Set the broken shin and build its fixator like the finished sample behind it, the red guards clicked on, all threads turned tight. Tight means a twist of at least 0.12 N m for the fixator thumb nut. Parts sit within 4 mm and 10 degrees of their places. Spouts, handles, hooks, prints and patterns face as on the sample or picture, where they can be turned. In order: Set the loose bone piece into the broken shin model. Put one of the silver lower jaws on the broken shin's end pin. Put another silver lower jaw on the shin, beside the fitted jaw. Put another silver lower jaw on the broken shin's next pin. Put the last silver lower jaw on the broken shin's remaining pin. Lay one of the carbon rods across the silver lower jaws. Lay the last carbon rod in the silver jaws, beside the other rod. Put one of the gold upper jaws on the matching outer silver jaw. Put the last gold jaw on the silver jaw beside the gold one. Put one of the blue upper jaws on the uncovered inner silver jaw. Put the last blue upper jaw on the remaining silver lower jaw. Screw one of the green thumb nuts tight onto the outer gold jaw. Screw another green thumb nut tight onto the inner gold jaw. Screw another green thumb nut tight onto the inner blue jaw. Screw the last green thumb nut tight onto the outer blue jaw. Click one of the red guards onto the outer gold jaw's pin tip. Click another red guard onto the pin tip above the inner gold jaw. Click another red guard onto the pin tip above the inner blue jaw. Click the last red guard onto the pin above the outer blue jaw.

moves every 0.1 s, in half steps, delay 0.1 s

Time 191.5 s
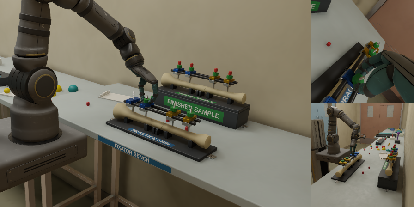C518 R496577491500600500577500437014t507525604i520550605m507553605e422494460

Rt514524490
hold
hold
Rt509515496i498494498m499491496
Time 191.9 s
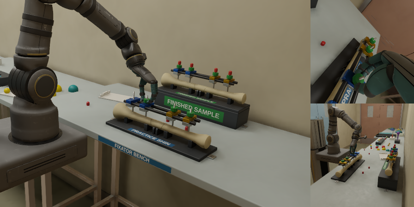C518 R496577491500600500572500430013t507526603i521550605m505553605e423494461

R501500498t501502500i500499500m500498500
Rt500499500i500501500m500501500
Rt501499500i500501500m501502500
Rt501498500i500502500m500502500
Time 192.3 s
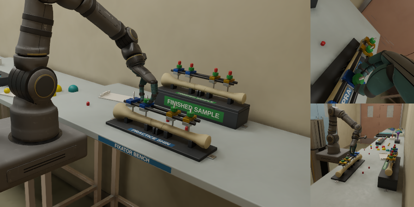C518 R496577491500600500572500430016t506524603i521551605m505554606e423494461

R499496497t501498500i500503500m500502500
R499482497t503493500i500509500m500507499
R502466501500498500500t503498500i499506500m500502499
R503456518500490500500t504495501i499508500m500505500
R504454535500480500500t503497501i499504501
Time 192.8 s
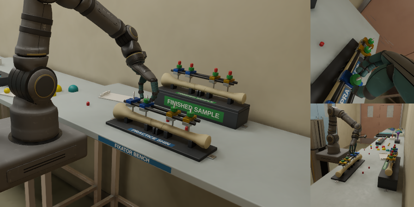C518 R496574491500600500572500430027t509519603i521558605m505559605e422494460

R505460554500470500500t503497501
R507468565500462500500
R508476575500458500500
R509482578500456500500
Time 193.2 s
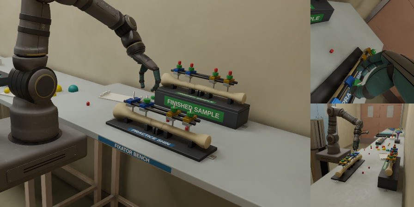C518 R496567499500600500582500443034t512516605i520562606m505562605e421494460

R507486577500456500500
R507488577500456500500
R507490577501456498500
R508492575503458499500
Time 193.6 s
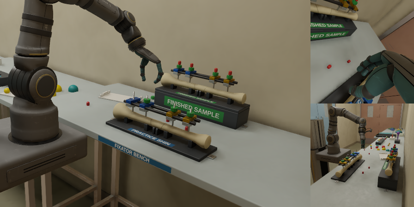C518 R497564513500600499595500468034t512516605i520562606m505562605e422494463

R508494575502458501500
R508496575500456500500
R507498577500456500500
R507500574500456500500
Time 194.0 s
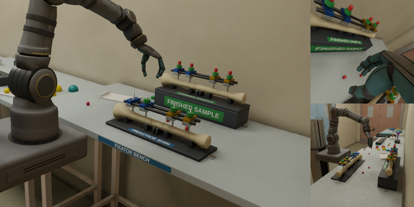C518 R498563527500600500600500495034t512516605i520562606m505562605e424495467

R508502575502458501500
R508504575503456499500
R507506577503456499500
R508506575501456498500
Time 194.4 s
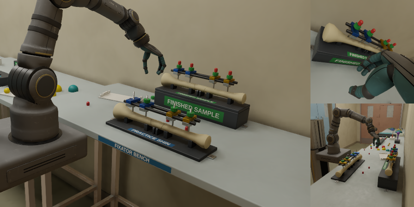C518 R499563541500600500598500522034t512516605i520562606m505562605e428497473

R508510575500458500500
R508512575500458500500
R508516575502458501500
R507518574502456501500
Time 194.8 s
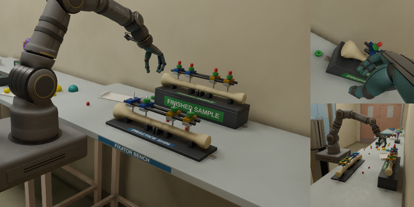C518 R500565555500600499588500548034t512516605i520562606m505562605e433501479

R507524574502456501500
R508528575503456499500
R508536575503456499500
R508544575500456500500
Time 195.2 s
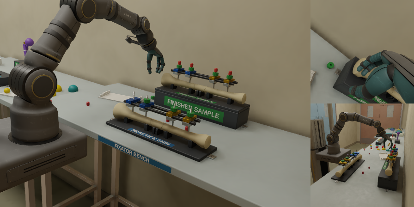C518 R501569569500600500571500570034t512516605i520562606m505562605e441507485

R507560574500458500500
R507576570500460500500
R505594554503470499500
R504600535503478499500
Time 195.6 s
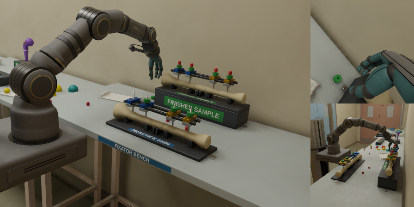C518 R502579583500600499550501587034t512516605i520562606m505562605e451520493

R501586517
R501562505
R500532500
hold
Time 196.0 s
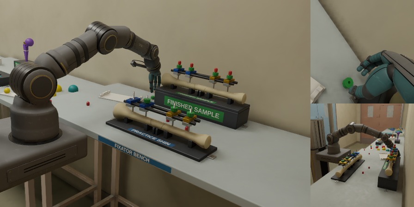C518 R502595588500600500541500591034t512516605i520562606m505562605e455530497

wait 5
R498500499
hold
hold
R501498498
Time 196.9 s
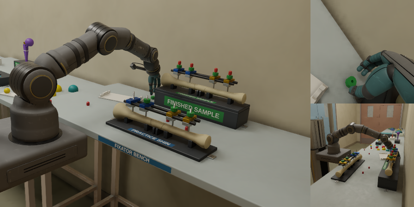C518 R502597588500600500542500591034t512516605i520562606m505562605e455530497

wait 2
R501506498500498500500
R501514498
R501522498
R503524499500498500500t500504500i500496500m500497500
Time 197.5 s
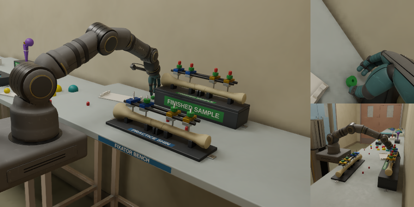C518 R502598588500600500541500591034t512516605i520562606m505562605e456530497

R503522499t500507500i500493500m500495500
R503520499i500493500m500495500
Rt500506500i500493500m500495500
Rt500505500i500493500m500495500
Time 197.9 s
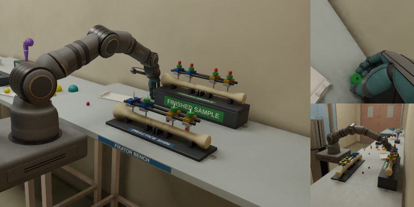C518 R503602588500600500540500592023t512521605i520556606m505558605e457532498

Rt501500500i500497500m500495500
Rt501499500i499499499m500495500
Rm500495500
Rm500495499
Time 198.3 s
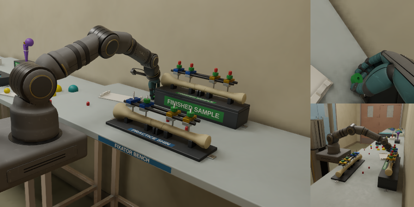C518 R503603588500600500540500592018t512522605i520553606m505552605e457533498

Rt500504499i500498499m500499499
Rt500509498i500496499m500499499
R500486500t501513497i500494499m500497499
R499468497t501513497m500495498
